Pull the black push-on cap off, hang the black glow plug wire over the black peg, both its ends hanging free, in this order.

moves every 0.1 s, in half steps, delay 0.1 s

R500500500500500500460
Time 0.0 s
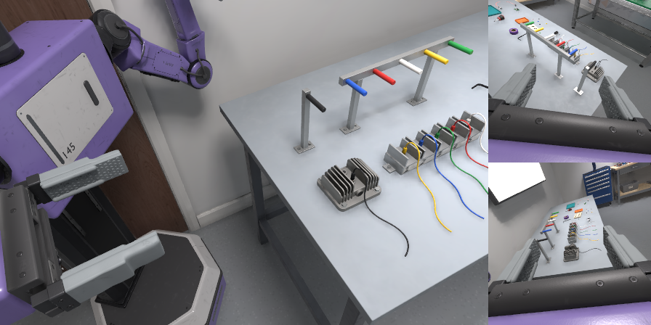C546 R468555298586507551550512414094e352597255 L486560454582536456452503413094e445624475

R505506507500500502460
R516516518498500504460
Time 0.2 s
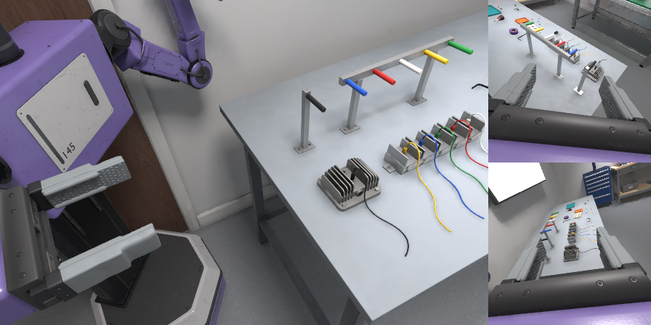C546 R468555298586507551550512414061e352597255 L486560454582536456452503413094e445624475

R534536534493500509469
R552554553490500513500
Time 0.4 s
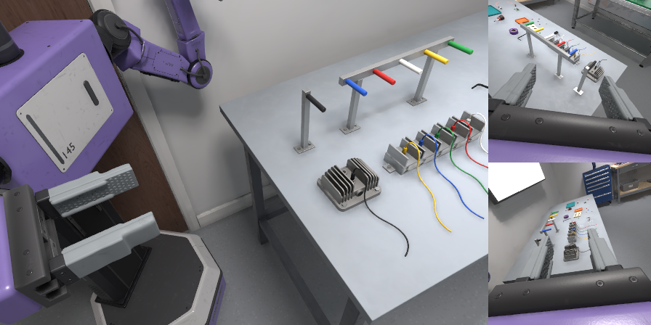C546 R469557299586508551550513414036e352597255 L486560454582536456452503413094e445624475

R569570567488502517500
R577580578486502518500
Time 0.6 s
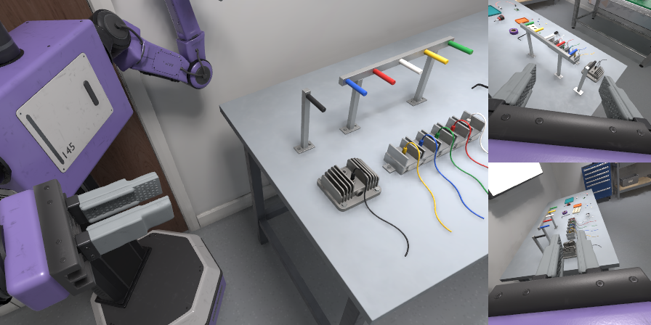C546 R472560302585511551550512414023e354593253 L486560454582536456452503413094e445624475

R581584582483502520500
R583588584483502520500
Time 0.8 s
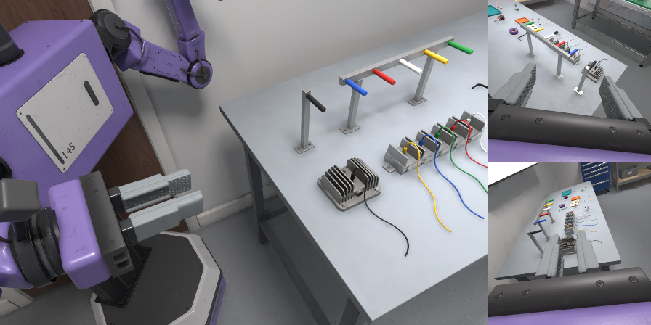C546 R479567309585519550548511413023e359586250 L486560454582536456452503412094e445624475

R583588584483502520500
R583588584485502520500
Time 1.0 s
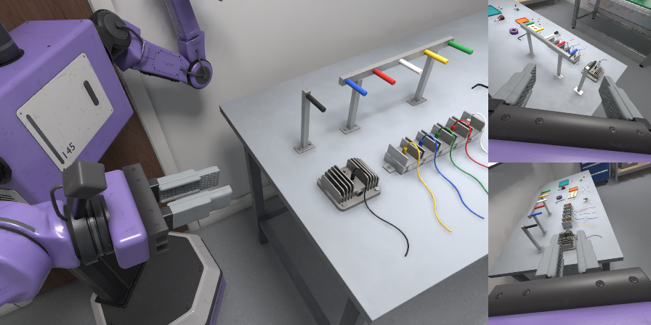C546 R486574316584526548547510413023e366577248 L486560454582536456452503412094e445624475

R583588584485500520500
R585588585485502520500
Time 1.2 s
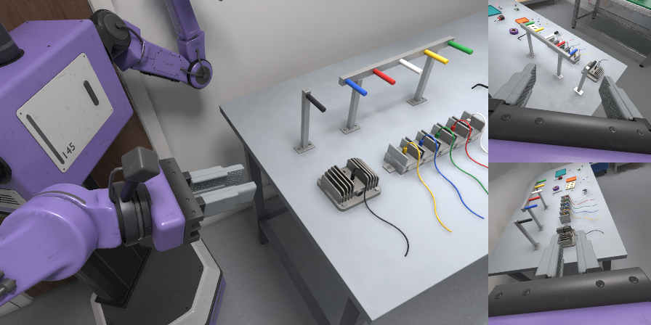C546 R492581322582532547547509412023e376567247 L486560454582536456452503412094e445624475

R584588587483502520500
R584586587483502520500
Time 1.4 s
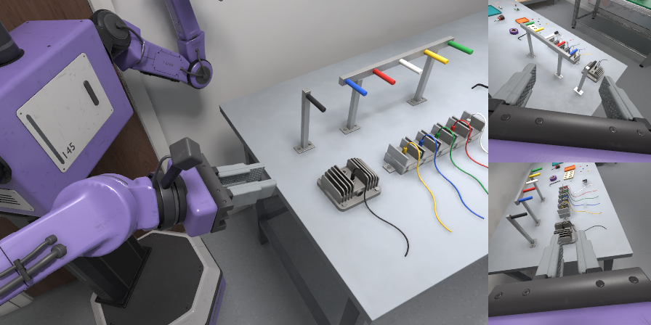C546 R499587329580539545546508412023e388559249 L486560454582536456452503412094e445624475

R582584586483502520500
R583584584485502520500e642480577
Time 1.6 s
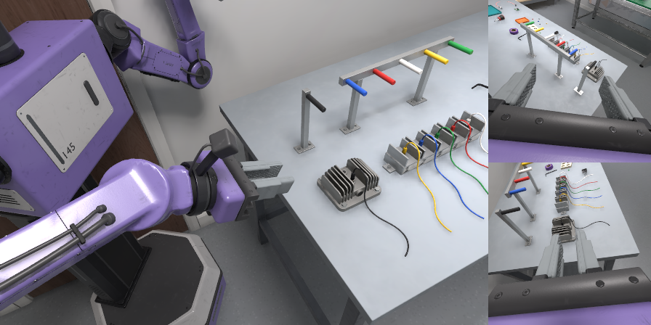C546 R505594335578545543545506411023e400554253 L486560454582536456452503412094e445624475

R583586584485502520500
R583586584485502520500
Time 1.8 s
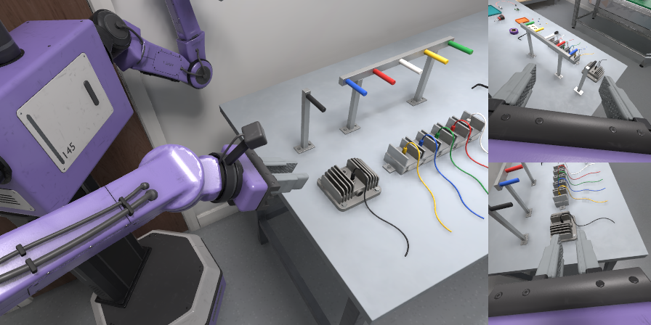C546 R512601342575551541545505411023e411551259 L486560454582536456452503412094e445624475

R583586584483502520500
R583584584483502520500
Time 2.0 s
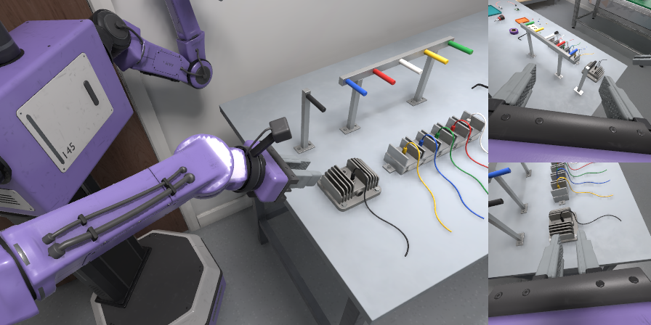C546 R518608348572557539544504410023e421551266 L486560454582536456452503412094e445624475

R581582582484502518500
R577580578486502518500
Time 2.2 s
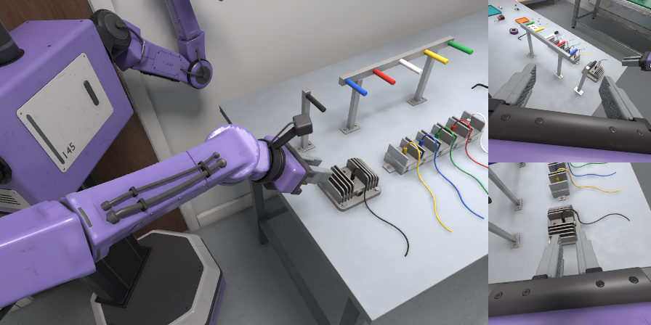C546 R524614355569563536544503410023e430551275 L486560454582536456452503412094e445624475

R567568566488502517500
R552552553490502513500
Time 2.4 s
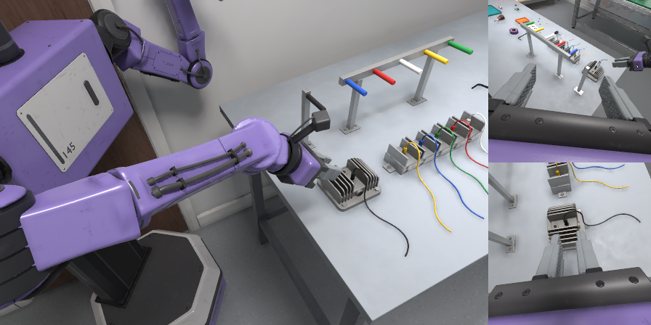C546 R529619360567566533544501410023e438552285 L486560454582536456452503412094e445624475

R534534534
R518518518498500504500
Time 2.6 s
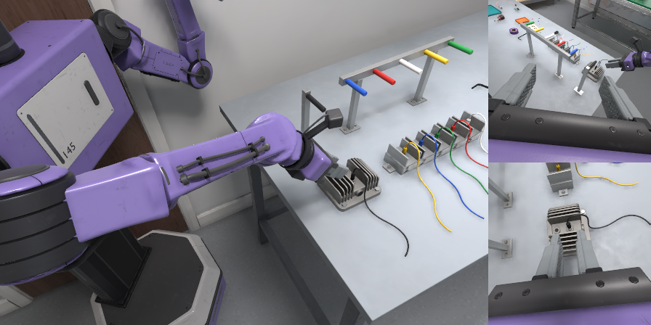C546 R534625365563571531543500410023e442555293 L486560454582536456452503412094e445624475

R507506507
hold
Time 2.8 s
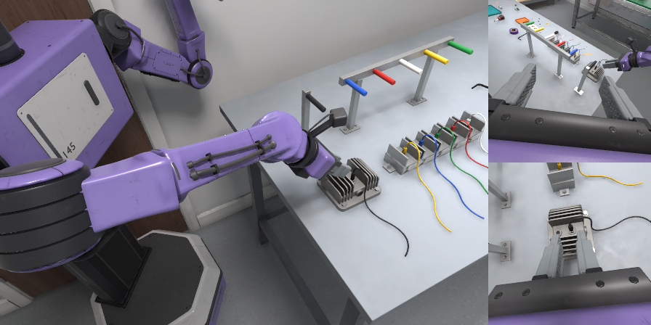C546 R536627367563572530543500410023e444556296 L486560454582536456452503412094e445624475

hold
hold
R510512503498502500500
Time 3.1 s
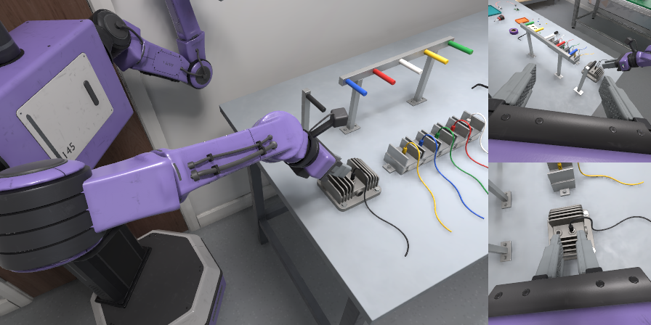C546 R536627367563572530543500410023e444557297 L486560454582536456452503413094e445624475

R519524506
R531534510
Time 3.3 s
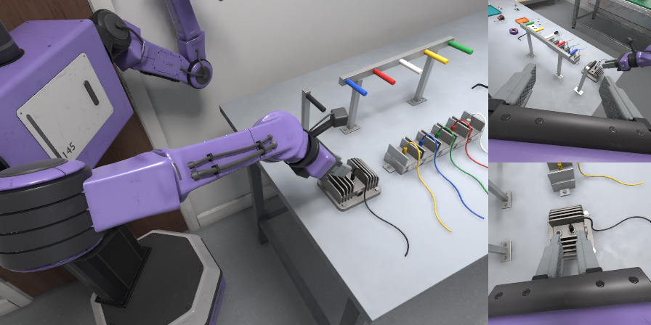C546 R536627367563572530543500410023e445557297 L486560454582536456452503413094e445624475

R535534514500502500500
R535528514
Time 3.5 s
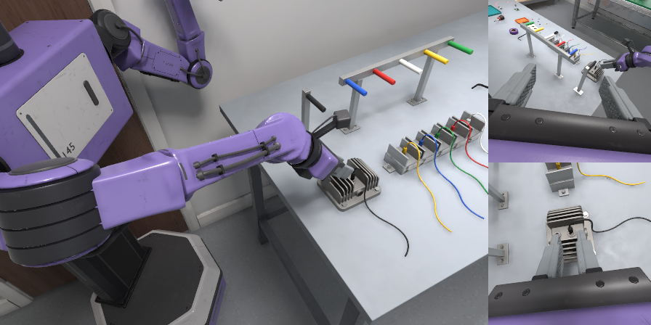C546 R538629368563572529543500410023e446559299 L486560454582536456452503413094e445624475

R532520516
R529518512
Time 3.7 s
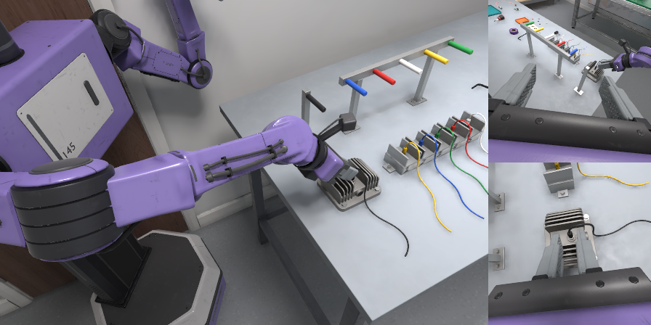C546 R540631369563572529542500409023e447562302 L486560454582536456452503413094e445624475

R523520511
R521522509
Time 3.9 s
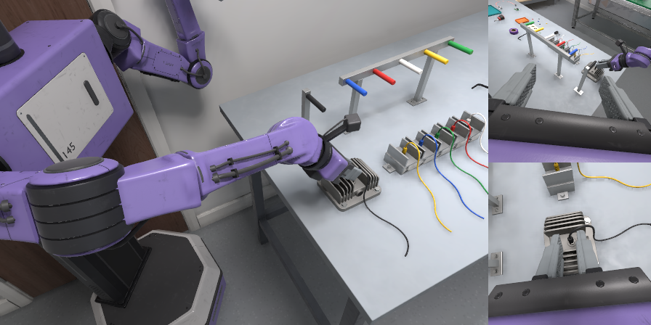C546 R543633370563572529542500409023e448564304 L486560454582536456452503413094e445624475

R517522508
R513516506
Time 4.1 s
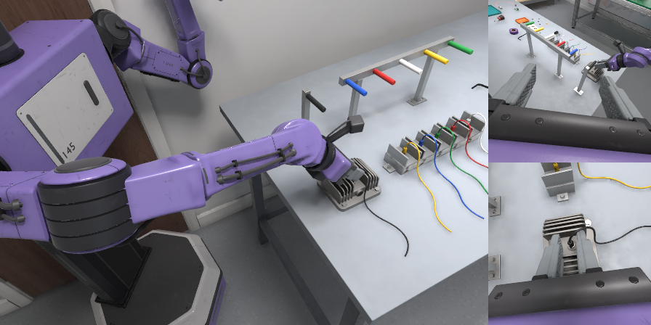C546 R545635371563572529542500409023e449566306 L486560454582536456452503413094e445624475

hold
hold
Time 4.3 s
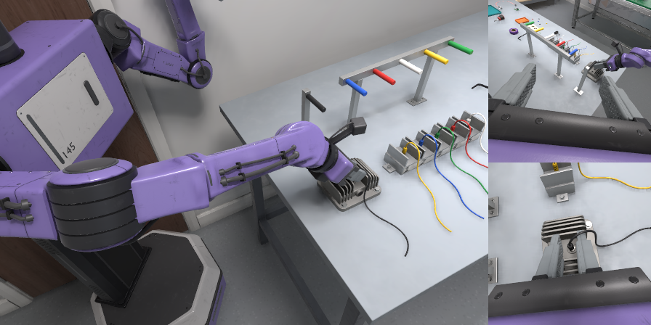C546 R546637372563572529542500409023e449568307 L486560454582536456452503413094e445624475

hold
hold
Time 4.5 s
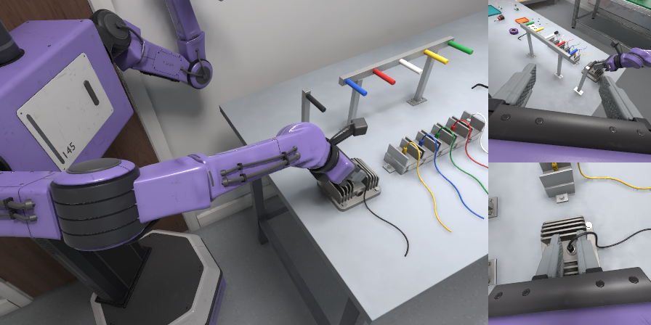C546 R547637372563572529542500409023e449569308 L486560454582536456452503413094e445624475

R500500500500500500477
hold
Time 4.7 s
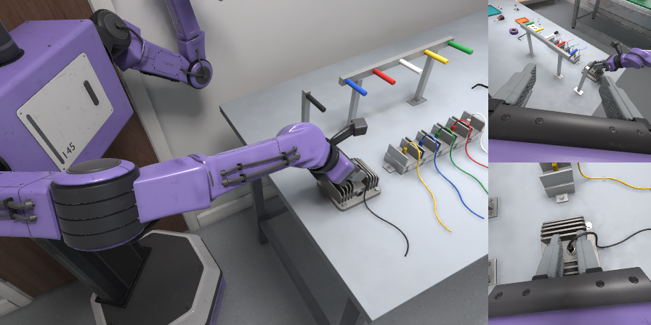C546 R547637372563572529542500409023e449569308 L486560454582536456452503413094e445624475

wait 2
R500494500
R498482500
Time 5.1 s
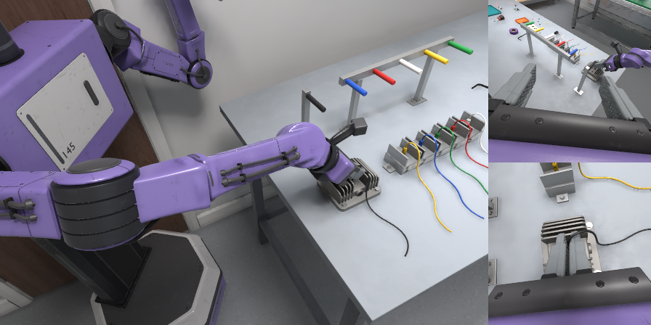C546 R547637372563572529542500409008e449569308 L486560454582536456452503413094e445624475

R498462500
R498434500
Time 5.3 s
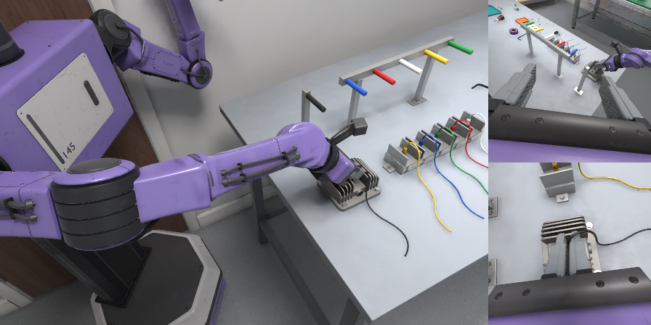C546 R547637372563572529542500409008e449568308 L486560454582536456452503413094e445624475

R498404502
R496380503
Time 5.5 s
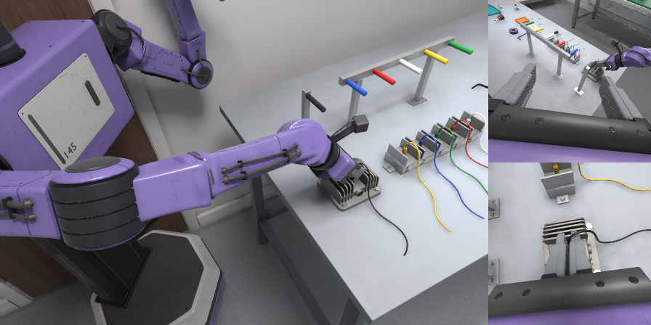C546 R547634372563572529542500409007e449567307 L486560454582536456452503413094e445624475

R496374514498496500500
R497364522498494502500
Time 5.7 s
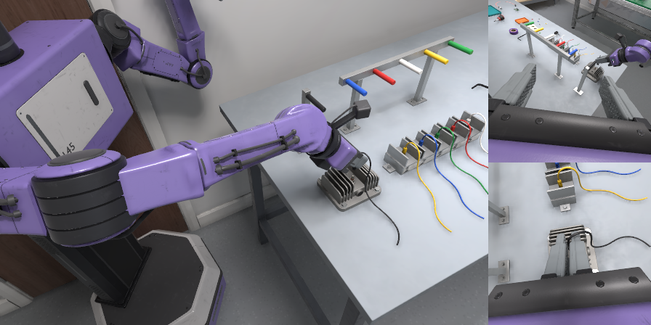C546 R546625372563572529542500409008e448562306 L485560454582536456452503413094e445624475

R498360530500492502500
R496356536500490502500
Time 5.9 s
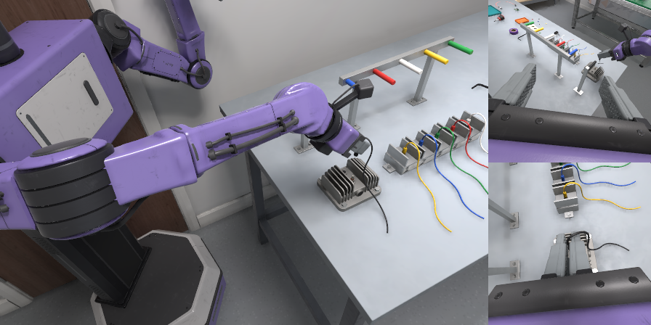C546 R546615373563572529543499410008e447558306 L486560454582536456452503413094e445624475

R493358541500490502500
R492362547500488502500
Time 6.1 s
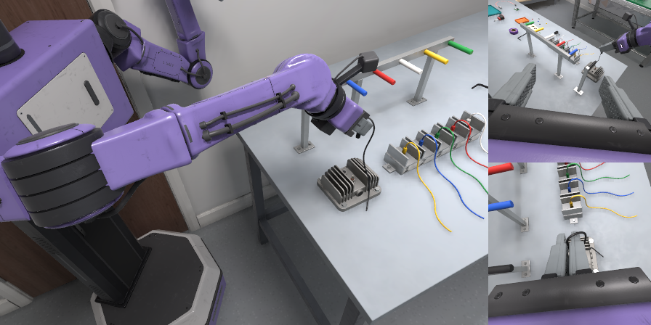C546 R546604376562572531545499411008e446554307 L486560454582536456452503413094e445624475

R485382559500488502500
R477412578500488502500
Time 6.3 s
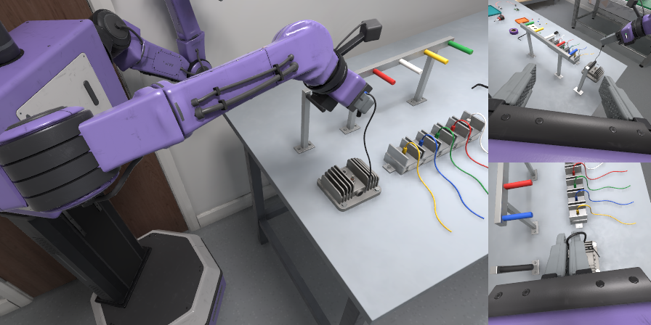C546 R546595378561573532547499412007e446551310 L486560454582536456452503413094e445624475

R467452591500490502500
R462488598498490500500
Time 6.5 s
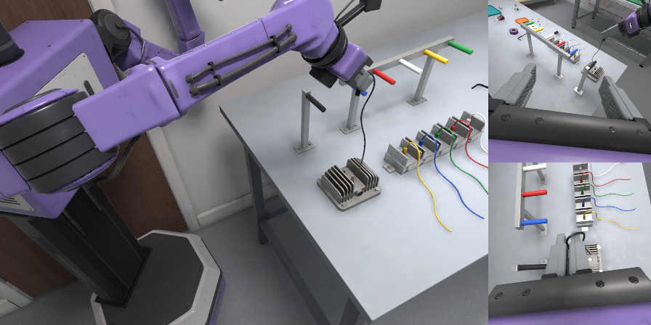C546 R544585384559573534550500414007e445548314 L486560454582536456452503413094e445624475

R460518596498492500500
R461534592500492500500
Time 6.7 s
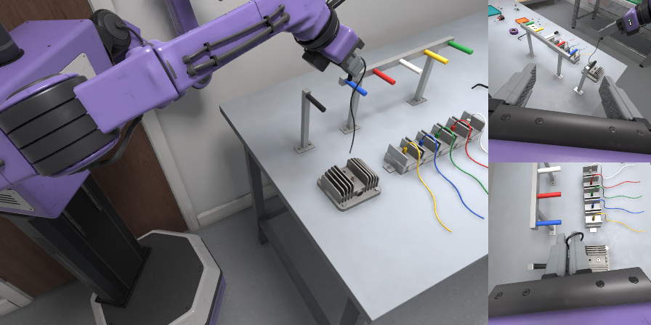C546 R542582389558574535552500415007e445547319 L486560454582536456452503413094e445624475

R464538582500494502500
R467536571500494502500
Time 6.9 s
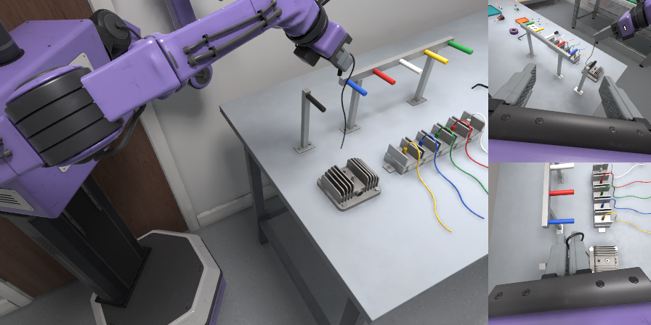C546 R539584397557574536554499416007e445547322 L486560454582536456452503412094e445624475

R478526552
R486516531
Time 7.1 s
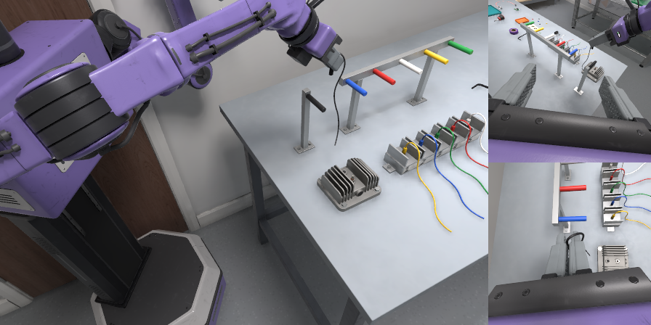C546 R536587405556574537556499417007e445548325 L486560454582536456452503413094e445624475

hold
hold
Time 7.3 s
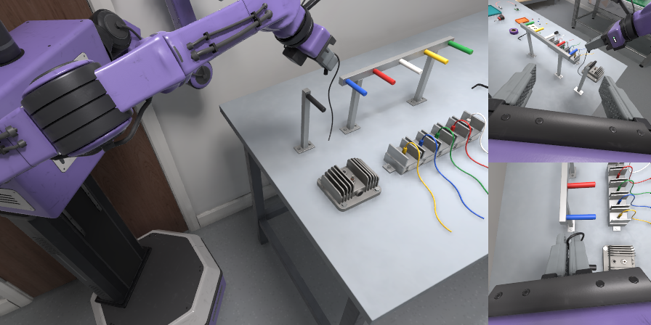C546 R534589408555574537557499418007e445549327 L486560454582536456452503413094e445624475

hold
hold
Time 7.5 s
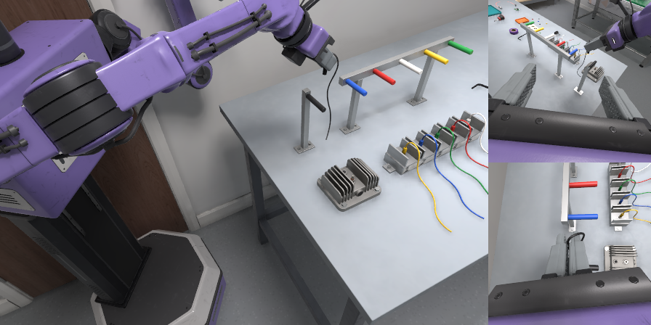C546 R534589409555574537557499418007e445549327 L486560454582536456452503413094e445624475

R498500500
R485504492
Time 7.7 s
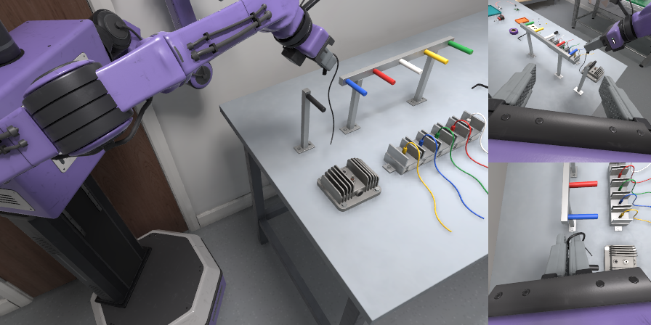C546 R534589409555574538557499418007e445549327 L486560454582536456452503413094e445624475

R466512484e493474461
R441520471e486460436
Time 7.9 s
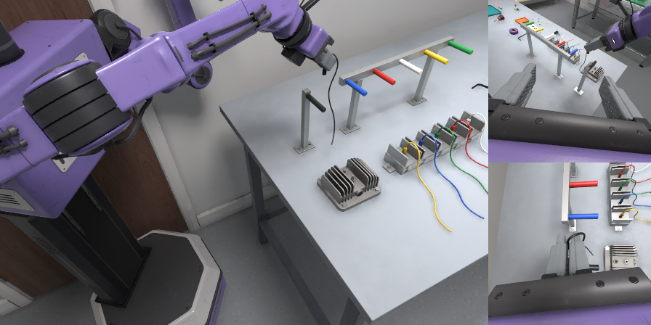C546 R533590409555574537557499418007e445549327 L486560454582536456452503413094e445624475

R420528464e479454423
R410540457502498502500e478458419
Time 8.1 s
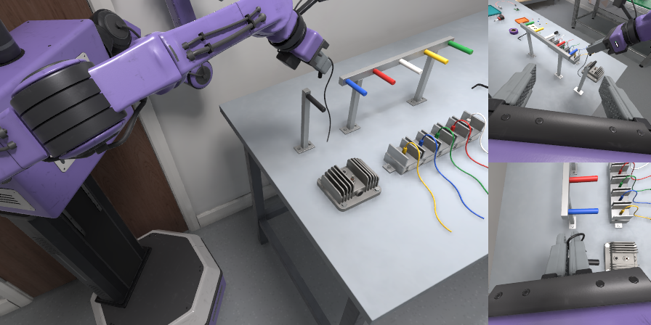C546 R530591407556574538557499418007e445546323 L486560454582536456452503413094e445624475

R410552457e479468425
R430574463
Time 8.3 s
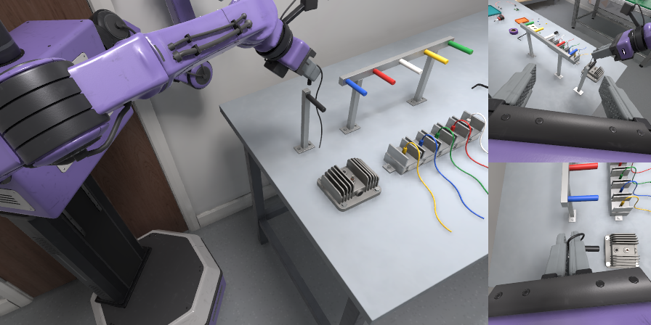C546 R523593404556574538557499418007e443542316 L486560454582536456452503413094e445624475

R453592470
R480604480
